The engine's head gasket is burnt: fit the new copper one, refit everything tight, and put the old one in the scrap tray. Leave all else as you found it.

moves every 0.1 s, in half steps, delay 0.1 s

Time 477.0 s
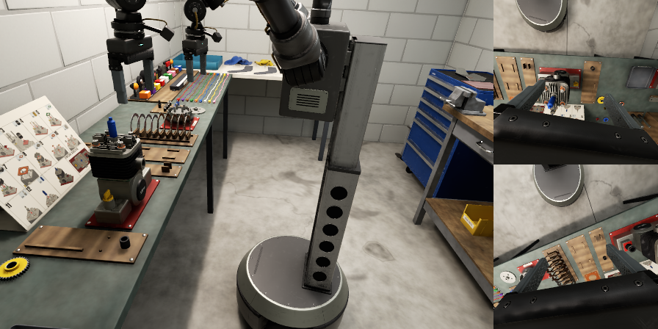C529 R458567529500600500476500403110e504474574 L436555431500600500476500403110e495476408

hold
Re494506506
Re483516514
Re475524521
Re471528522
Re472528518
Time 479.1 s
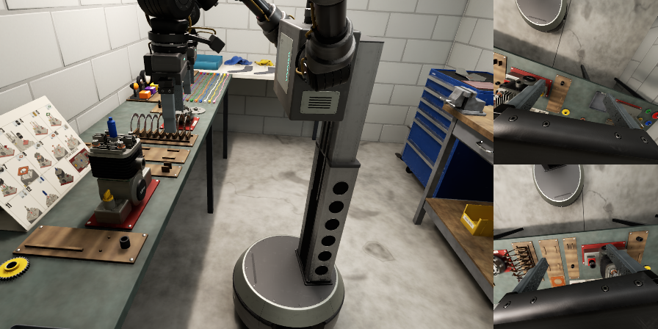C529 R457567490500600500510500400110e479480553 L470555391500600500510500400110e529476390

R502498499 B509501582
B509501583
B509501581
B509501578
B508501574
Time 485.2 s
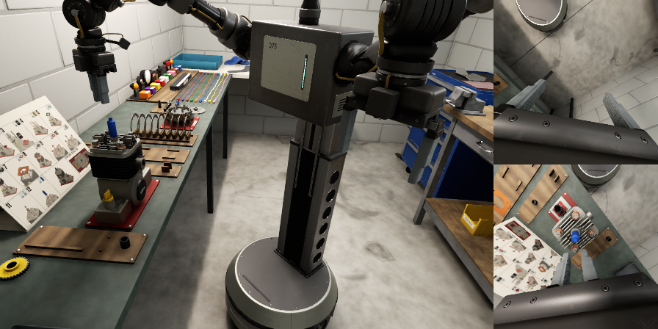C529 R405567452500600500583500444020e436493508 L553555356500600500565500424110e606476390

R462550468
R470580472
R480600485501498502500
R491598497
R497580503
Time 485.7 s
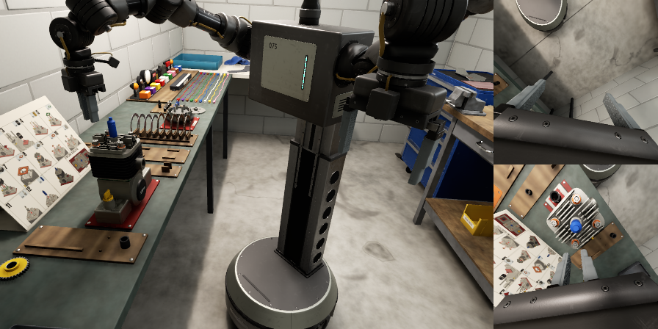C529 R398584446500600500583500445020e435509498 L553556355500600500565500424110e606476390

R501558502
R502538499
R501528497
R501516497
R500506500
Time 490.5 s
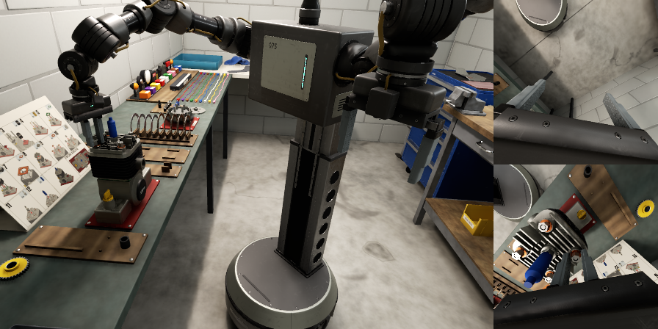C529 R398596446500600500446500416021e433512499 L553555356500600500565500424110e606476390

R500498500500574500500
R500500500500614500500
R499500503500630500500
R501500502500630500500
R501500502500630500500e497512499
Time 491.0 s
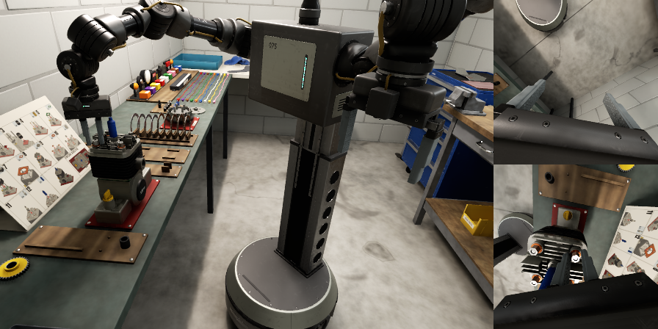C529 R397596446500600500403500476021e432516498 L553555356500600500565500424110e606476390

R500500500500632500500e500502500
R500498500500632500500e500500500
R500498500500630500500e500500500
R500500500500632500500e500500500
R500500500500632500500e500500500
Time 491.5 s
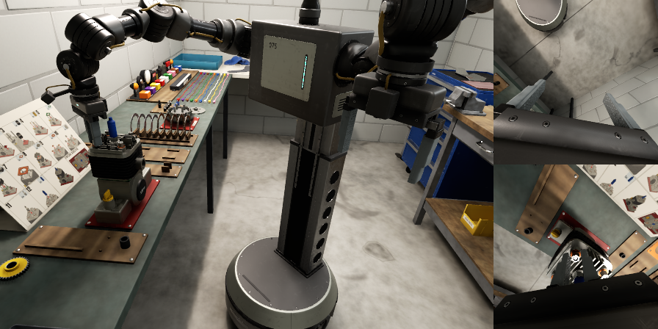C529 R397596446500600500436500577021e432518498 L553555356500600500565500424110e606476390

R500500500500632500500e500500500
R501500502500632500500e500498500
R501500502500632500500e500496500
R501500502500632500500e500498500
R500500500500632500500e500500500
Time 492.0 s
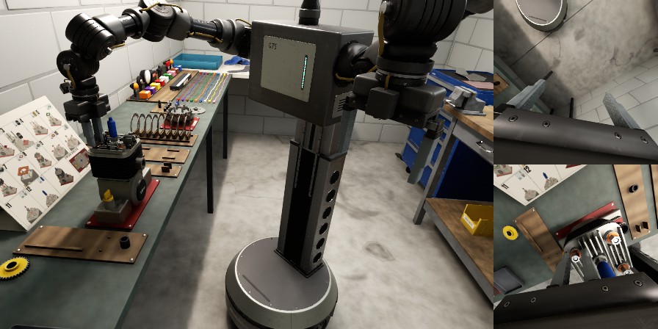C529 R398596446500600500542500591021e432517498 L553555356500600500565500424110e606476390

R500500500500632500500e500502500
R500500500500632500500e500500500
R500500500500630500500e500500500
R501498502500632500500e500498500
R501500502500632500500e500500500
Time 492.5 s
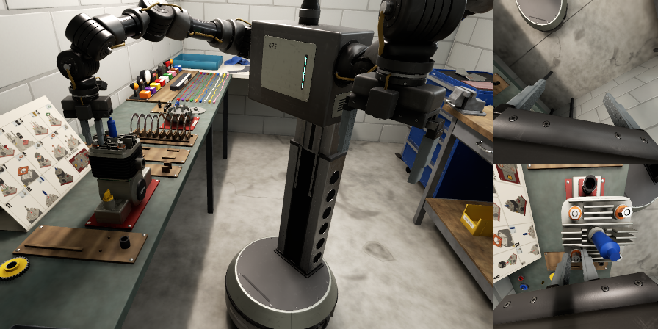C529 R397596446500600500600500503021e432517498 L553555356500600500565500424110e606476390

R500500500500632500500e500502500
R500500500500624500500e501502497
R500500500499608498500e500500500
R501500502499578498479
R500498500500540500500
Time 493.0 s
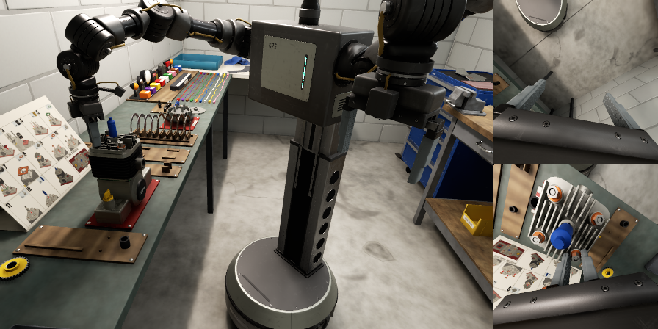C529 R397596446500600500555500416021e432518498 L553555356500600500565500424110e606476390

hold
hold
R500500500500474500500
R500500500500428500500
R500500500500390500500
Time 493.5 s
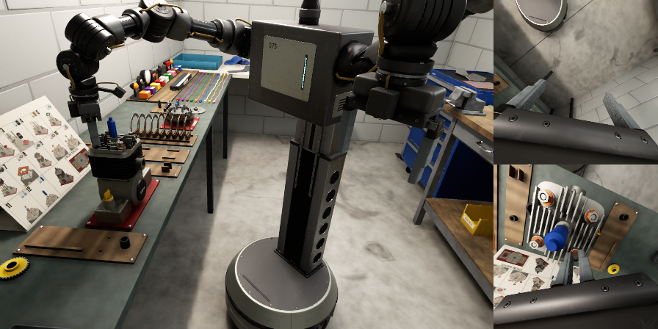C529 R398596446500600500555500417012e432518498 L553555356500600500565500424110e606476390

R500500500500374500500
R500500500500370500500e501484508
R501500502500372500500e499492504
R500500500500372500500e499498503
R500500500500372500500e499500503
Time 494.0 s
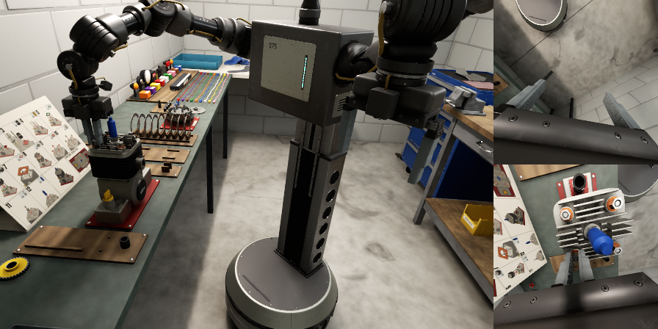C529 R398596446500600500600500507012e433514499 L553555356500600500565500424110e606476390

R500500500500372500500e500502500
R500500500500370500500e499502503
R500500500500372500500e499500503
R500500500500374500500e499500503
R500500500500372500500e500500500
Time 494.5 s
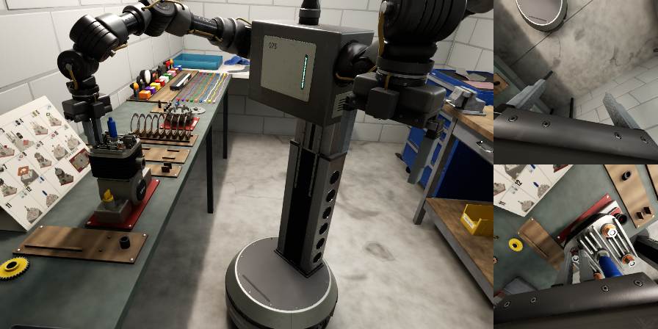C529 R398596446500600500540500592012e432514499 L553555356500600500565500424110e606476390

R500500500499370498500e500502500
R500500500500372500500e500500500
R501500502500372500500e498502501
R501500502500372500500e498500501
R501500502500374500500e500498500
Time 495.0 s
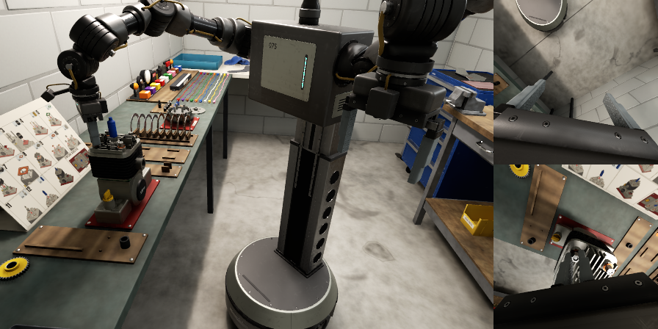C529 R398596446500600500436500577012e432514499 L553555356500600500565500424110e606476390

R501500502500372500500e500500500
R500500500500372500500e500502500
R500500500500372500500e500500500
R500500500500370500500e501500497
R500500500500372500500e500500500
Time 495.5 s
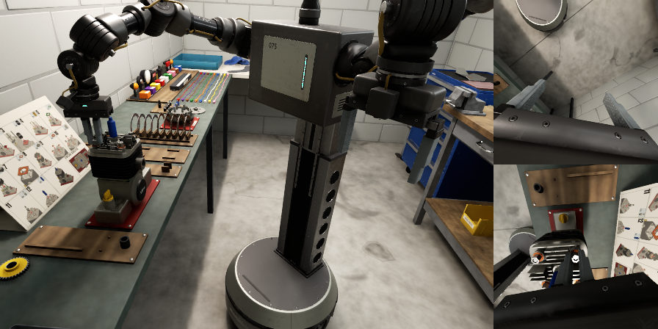C529 R398596446500600500402500480012e432514499 L553555356500600500565500424110e606476390

R500500500500372500500
R500500500500398500500e503490501
R501500502500444500500
hold
hold
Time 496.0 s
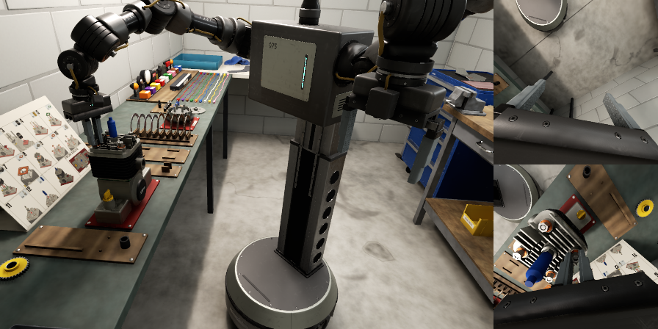C529 R398596446500600500446500416012e433512499 L553555356500600500565500424110e606476390

hold
R500500500500500500510
R500500500500500500509
hold
hold
R499498503500508500500
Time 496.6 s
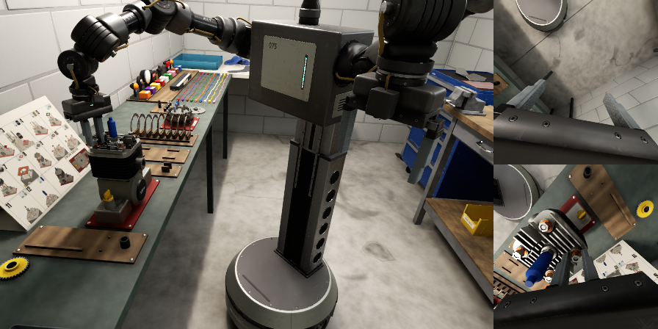C529 R398596446500600500446500416022e433512499 L553555356500600500565500424110e606476390

R498498501500550500500
R500500500500596500500
R502502499500624500500
R501500502500630500500
R499500503500632500500e499512496
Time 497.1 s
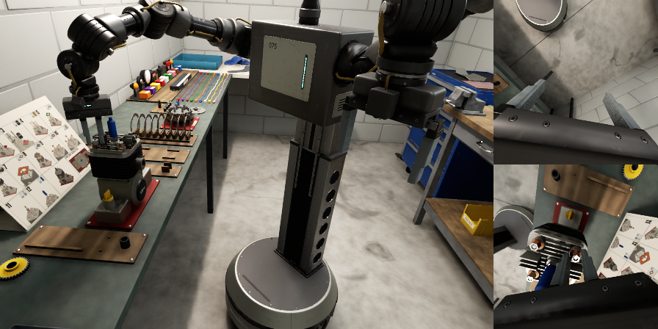C529 R398596446500600500406500466021e432516499 L553555356500600500565500424110e606476390

R499500503500630500500e501502497
R500500500500630500500e503498497
R502498499500630500500e501500497
R500498500500632500500e501500497
R500500500500632500500e500500500
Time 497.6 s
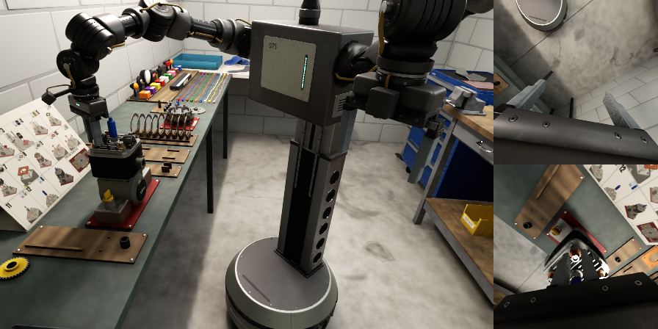C529 R398596446500600500428500569021e432517498 L553555356500600500565500424110e606476390

R500502500500634500500e500500500
R500500500500632500500e500500500
R501500502500630500500e500500500
R501500502500632500500e500500500
R500498500500632500500e500500500
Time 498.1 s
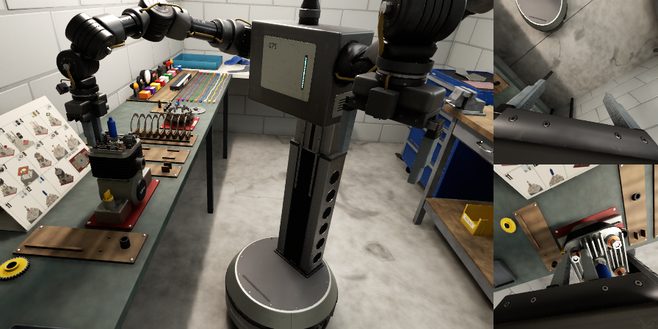C529 R398596446500600500531500595021e432517498 L553555356500600500565500424110e606476390

R500498500500630500500e500500500
R500500500500632500500e500500500
R501500502500632500500e500500500
R500500500500632500500e500500500
R500500500500632500500e500502500
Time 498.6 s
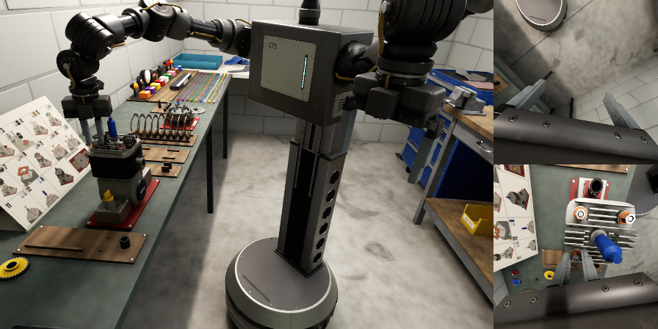C529 R397596446500600500599500514021e432517498 L553555356500600500565500424110e606476390

R500500500500632500500e500500500
R501500502499630498500e500500500
R500500500499616498500e501496502
R500500500500596500479
R500498500500560500500
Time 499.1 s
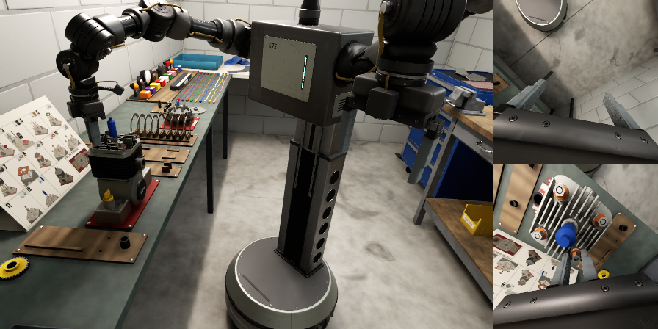C529 R397596446500600500561500421021e432517498 L553555356500600500565500424110e606476390

hold
hold
R500500500500492500500
R500500500500452500500
R500500500500406500500
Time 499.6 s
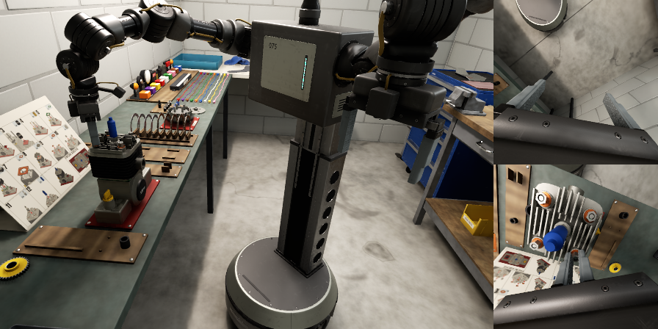C529 R398596446500600500549500413012e432518498 L553555356500600500565500424110e606476390

R500500500500376500500
R501500502500372500500
R501500502500372500500e499486509
R501500502500374500500e497498505
R501500502500372500500e498504501
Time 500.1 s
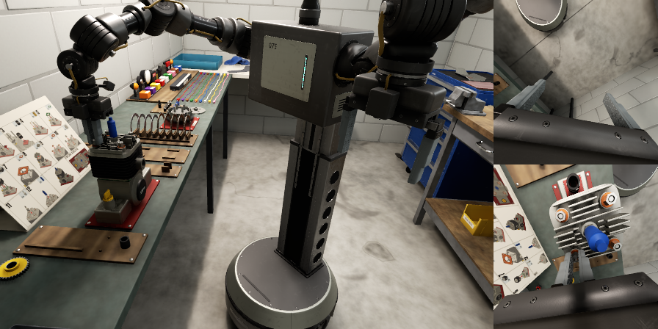C529 R398596446500600500600500497012e433513499 L553555356500600500565500424110e606476390

R500500500500374500500e499502503
R500500500500372500500e500502500
R500500500500372500500e500500500
R500500500500372500500e499500503
R500500500500372500500e499498503
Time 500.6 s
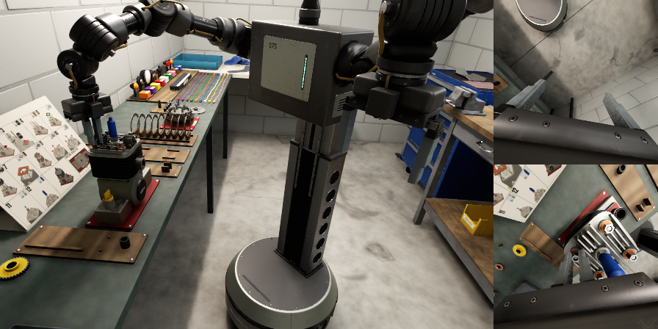C529 R398596446500600500549500587012e433514499 L553555356500600500565500424110e606476390

R500500500500370500500e500500500
R501500502500372500500e499502498
R501500502500372500500e500500500
R501500502499372498500e500500500
R501500502500372500500e500498500
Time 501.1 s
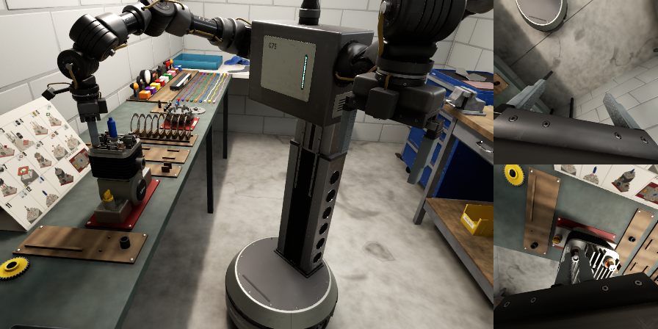C529 R398596446500600500446500584012e432514499 L553555356500600500565500424110e606476390

R500500500500372500500e500500500
R500500500500372500500e499504498
R500498500500372500500e501500497
R500498500500372500500e500500500
R500498500500372500500e501496502
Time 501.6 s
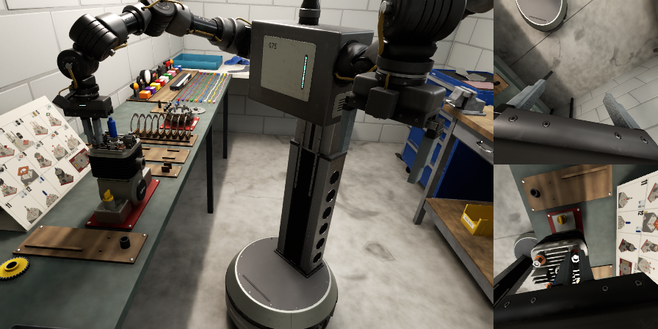C529 R398596446500600500400500490012e432514499 L553555356500600500565500424110e606476390

R500498500500372500500e500500500
R500498500500378500500
R501500502500420500500
R501500502500464500500
hold
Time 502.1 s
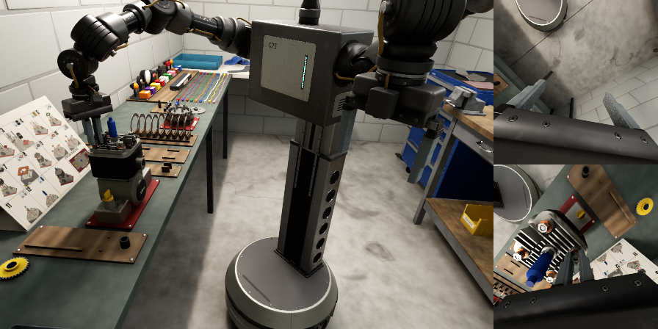C529 R398596446500600500445500416012e433512499 L553555356500600500565500424110e606476390

hold
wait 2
R500500500500502500510
R500500500500502500509
R500500500500500500500
hold
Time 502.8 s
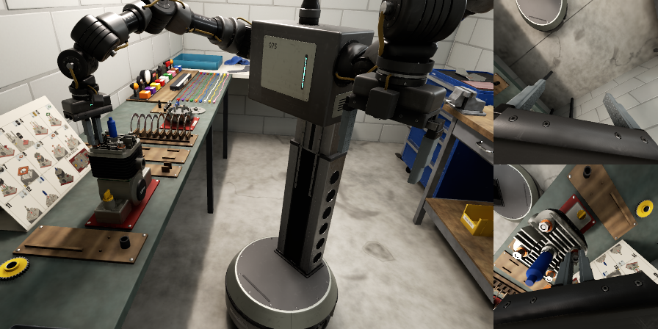C529 R398596446500600500445500416016e433512499 L553555356500600500565500424110e606476390

R500500500500508500500
R500498500500550500500
R501498502500596500500
R500500500500624500500
R499502503500630500500
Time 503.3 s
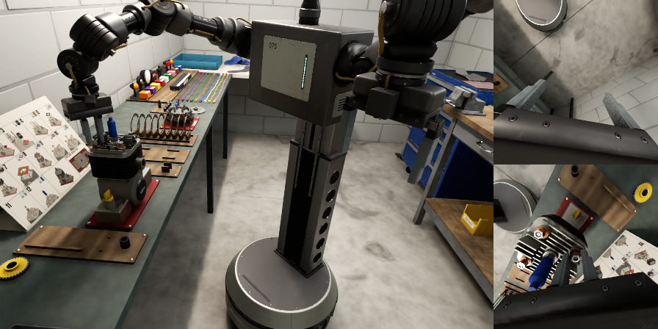C529 R398595446500600500422500437021e432514499 L553555356500600500565500424110e606476390

R500500500500630500500e500516494
R501500502500630500500e501500497
R500498500500630500500e502496499
R501498502500632500500e500498500
R500500500500634500500e500500500
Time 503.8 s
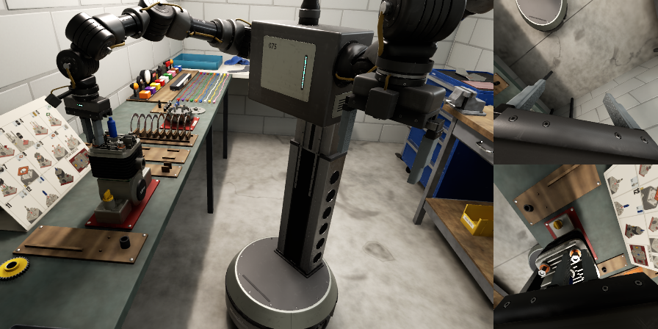C529 R398596446500600500409500541021e432517498 L553555356500600500565500424110e606476390

R500502500500630500500e500500500
R500500500500632500500e500500500
R500498500500630500500e500500500
R501500502500632500500e500500500
R501500502500632500500e500500500
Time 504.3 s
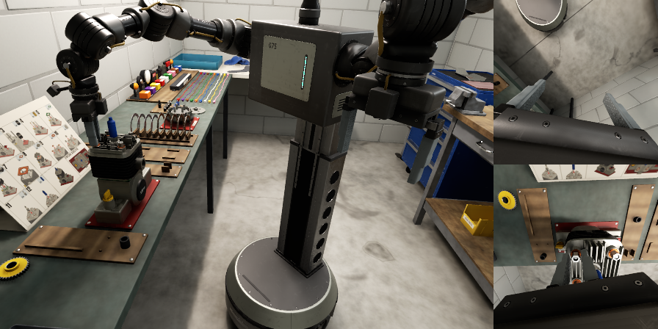C529 R397595446500600500497500600021e432517498 L553555356500600500565500424110e606476390

R500500500500632500500e500500500
R500498500500632500500e500500500
R500500500500632500500e500502500
R500500500500632500500e500502500
R500500500500632500500e502496499
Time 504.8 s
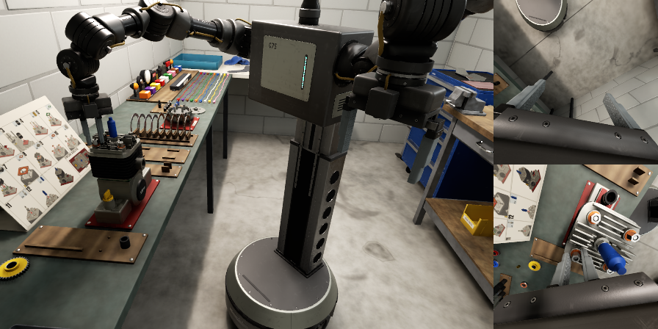C529 R398595446500600500589500545021e432517498 L553555356500600500565500424110e606476390

R501500502500630500500e500498500
R501500502500630500500e500500500
R500500500500630500500e499502503
R500500500499616498500e500502500
R500500500500596500479
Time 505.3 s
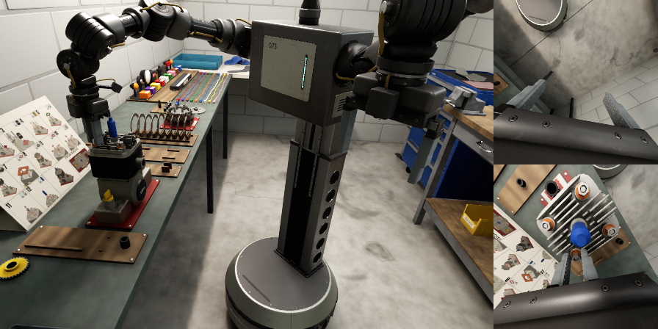C529 R398596446500600500580500440021e432517498 L553555356500600500565500424110e606476390

R500500500500558500500
hold
R500498500500504500500
R500498500500492500500
R500498500500452500500
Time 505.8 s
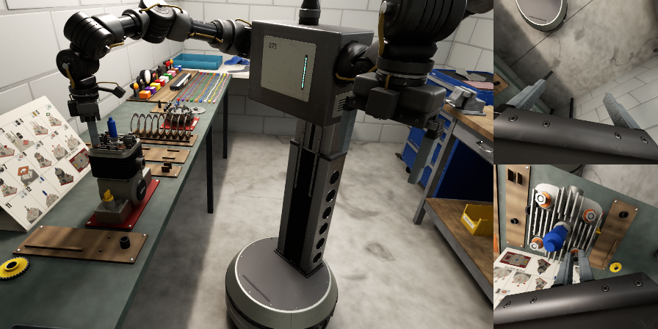C529 R398596446500600500546500411012e432519497 L553555356500600500565500424110e606476390

R500498500500406500500
R500498500500378500500e501468515
R501498502500372500500
R501498502500372500500e500486506
R501498502500372500500e498502501
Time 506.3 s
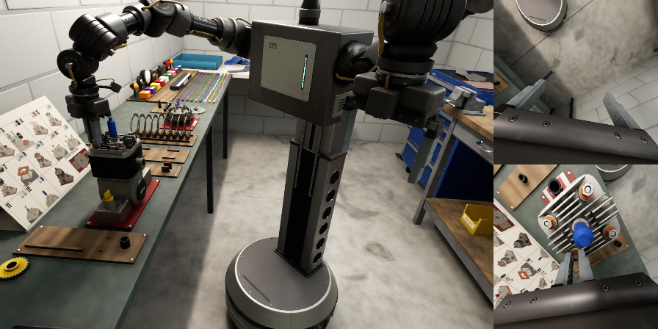C529 R398596446500600500597500475012e433513499 L553555356500600500565500424110e606476390

R501498502500372500500
R500498500500372500500e501502497
R501498502500374500500
R500498500500374500500e500502500
R500498500500370500500e500502500
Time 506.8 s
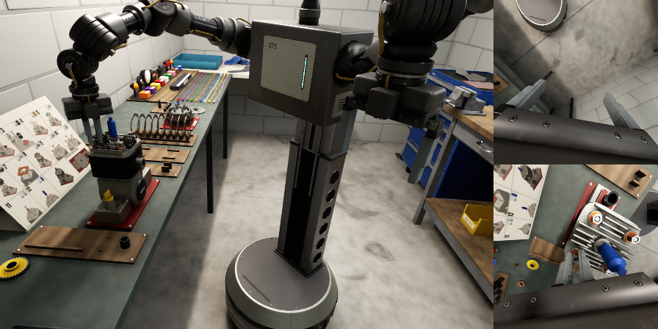C529 R398595446500600500575500566012e432513499 L553555356500600500565500424110e606476390

R501498502500372500500e499506498
R500498500500372500500e500500500
R500498500500372500500e500500500
R500498500500372500500e502498499
R500498500500372500500e502498499
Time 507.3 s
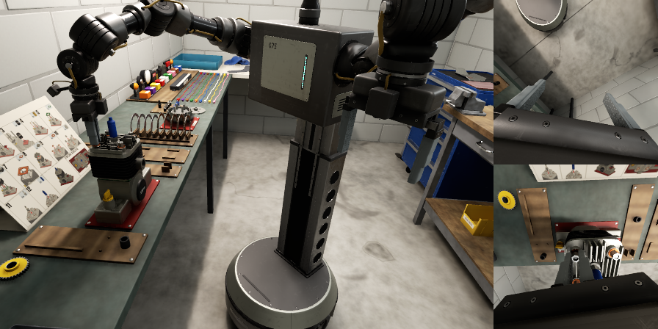C529 R398595446500600500476500597012e432514499 L553555356500600500565500424110e606476390

R500498500500372500500e501498502
R500498500500372500500e500500500
R500498500500370500500e500502500
R500498500500370500500e500500500
R500498500500370500500e500500500
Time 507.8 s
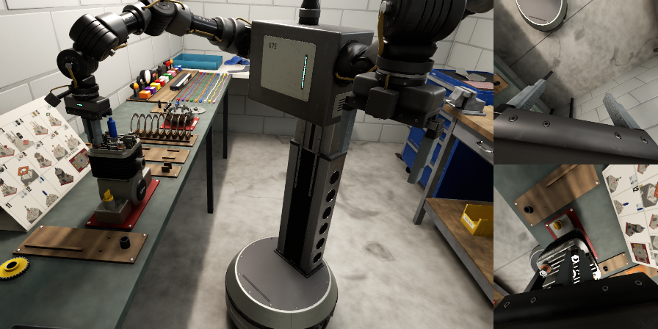C529 R398595446500600500403500523012e433514499 L553555356500600500565500424110e606476390

R500498500500370500500e501498502
R500498500500372500500
R500498500500382500500e503486503
R500498500500422500500
R501498502500466500500
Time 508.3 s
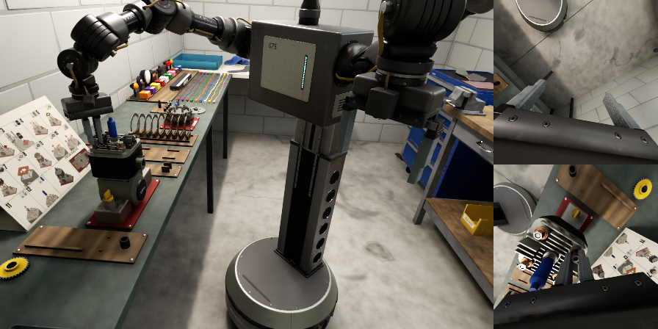C529 R398595446500600500434500425012e433512499 L553555356500600500565500424110e606476390

hold
hold
R500498500500500500500
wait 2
R500498500500500500510
R500498500500500500509
hold
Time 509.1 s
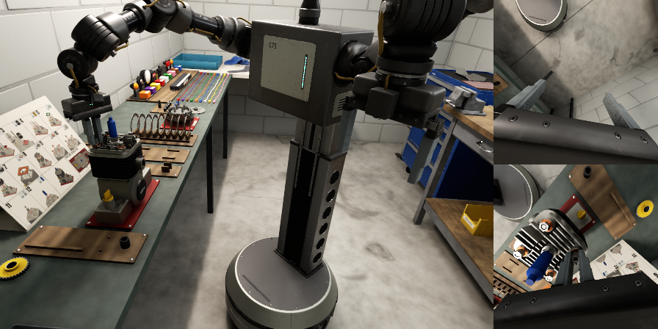C529 R398595446500600500446500416012e433511499 L553555356500600500565500424110e606476390

hold
R501500502500526500500
R501500502500574500500
R501502502500614500500
R500502500500630500500
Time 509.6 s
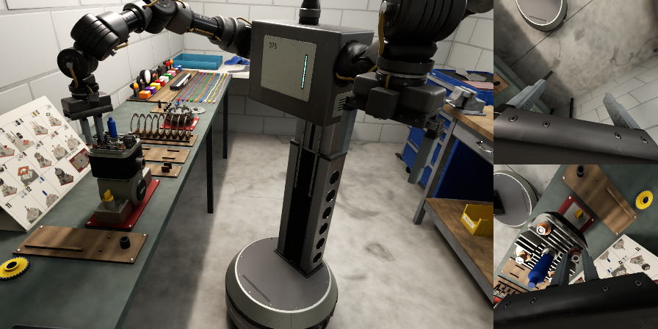C529 R398595446500600500430500429021e433512499 L553555356500600500565500424110e606476390

R500500500500632500500
R500500500500632500500e501512496
R501500502500630500500e500502500
R501500502500630500500e500498500
R501498502500630500500e500498500
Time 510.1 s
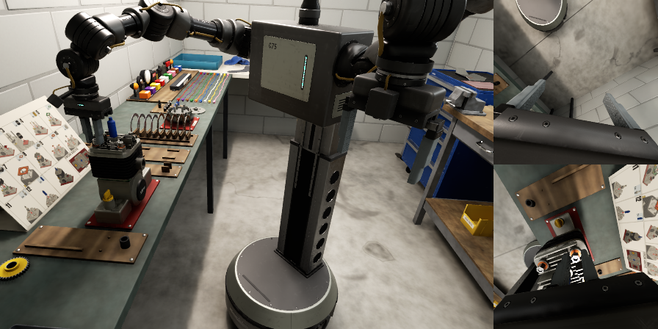C529 R398595446500600500405500532021e432517498 L553556356500600500565500424110e606476390

R500500500500630500500e500498500
R500500500500632500500e500500500
R500500500500632500500e500500500
R500500500500632500500e500502500
R500498500500632500500e500500500
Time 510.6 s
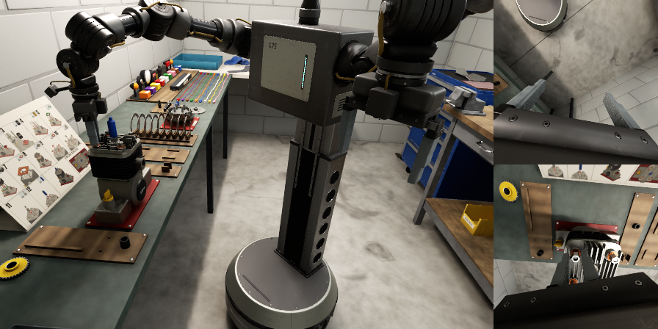C529 R398595446500600500487500599021e432517498 L553556356500600500565500424110e606476390

R500500500500630500500e500500500
R501500502500632500500e500500500
R501500502500630500500e500500500
R500498500500630500500e500500500
R500500500500630500500e500498500
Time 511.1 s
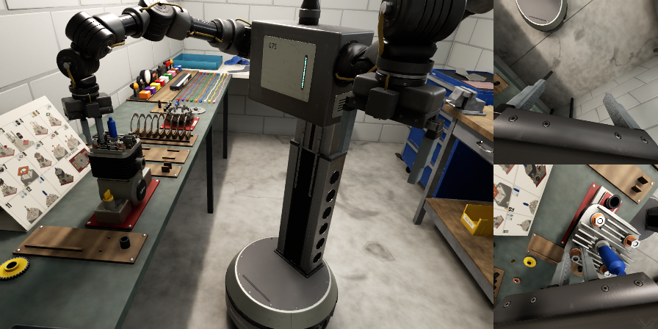C529 R398595446500600500584500555021e432517498 L553556356500600500565500424110e606476390

R500500500500632500500e500502500
R501500502500632500500e500500500
R500500500499632498500e500502500
R500500500499622498500e500500500
R500500500500608500500e500502500
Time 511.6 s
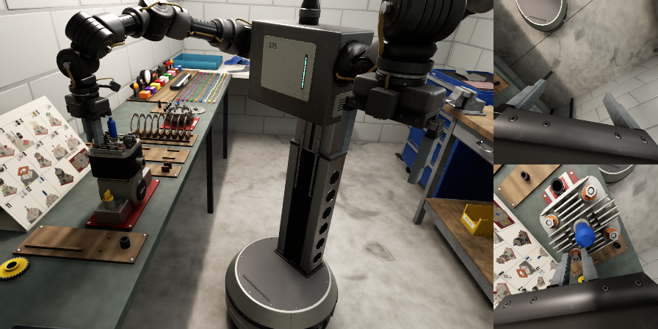C529 R398595446500600500586500448021e432517498 L553555356500600500565500424110e606476390

R500500500500578500479
R500500500500540500500
hold
hold
R501498502500474500500e500486506
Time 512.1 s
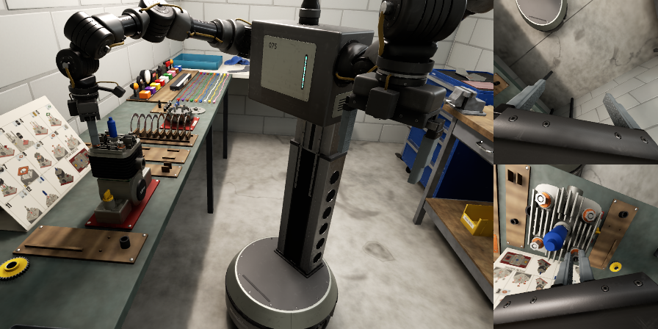C529 R398595446500600500545500411012e432518498 L553555356500600500565500424110e606476390

R500498500500432500500
R501498502500396500500
R501498502500382500500
R501498502500382500500e501486504
R501498502500382500500e500496500
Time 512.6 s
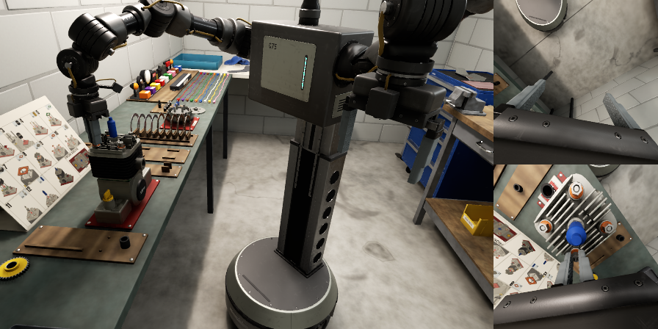C529 R398595446500600500587500451012e433514499 L553555356500600500565500424110e606476390

R501498502500382500500e499504498
R501498502500380500500
R501498502500382500500e500500500
R501498502500380500500e500502500
R501498502500380500500e498506501
